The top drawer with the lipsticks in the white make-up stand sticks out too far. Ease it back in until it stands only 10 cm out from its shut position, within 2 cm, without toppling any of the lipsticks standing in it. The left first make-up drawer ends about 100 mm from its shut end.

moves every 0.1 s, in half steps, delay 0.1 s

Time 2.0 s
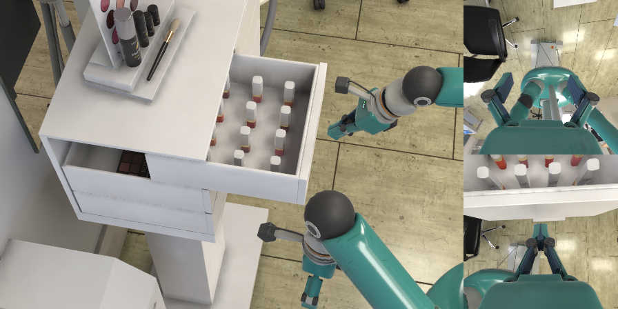C559 R542820454441580513522500598000e646775434 L526801369500600500536500593096e569778323

R502496498
hold
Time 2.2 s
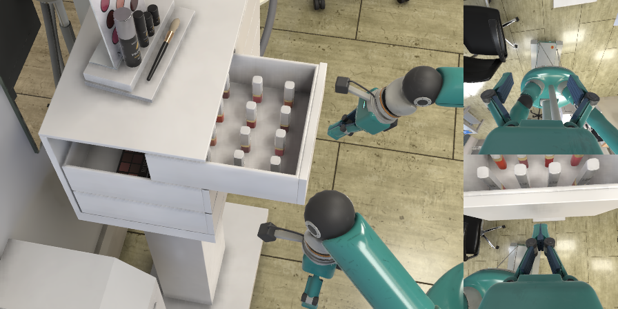C559 R542820454441580513522500598000e646775433 L526801369500600500536500593096e569778323

hold
R500496500
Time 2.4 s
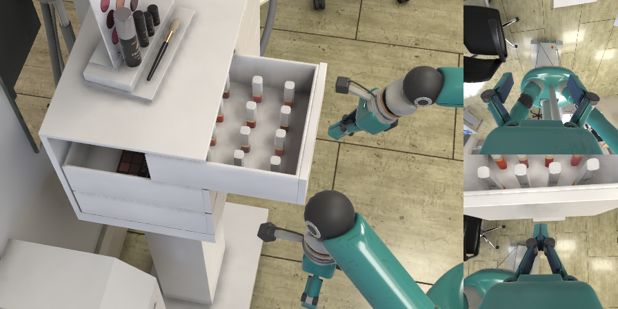C559 R542819454441580513522500598000e646775433 L526801369500600500536500593096e569778323

R494496501
R488498502
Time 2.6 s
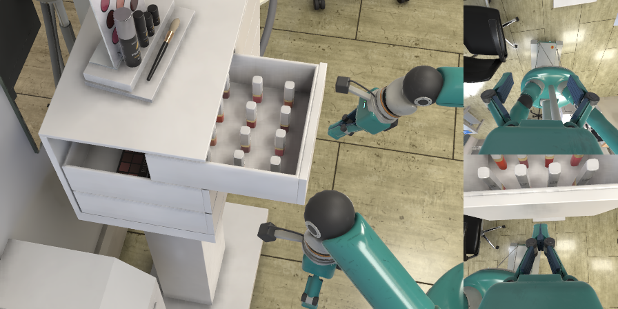C559 R542819454441580513522500598000e646775433 L526801369500600500536500593096e569778323

R483500503
R481498505
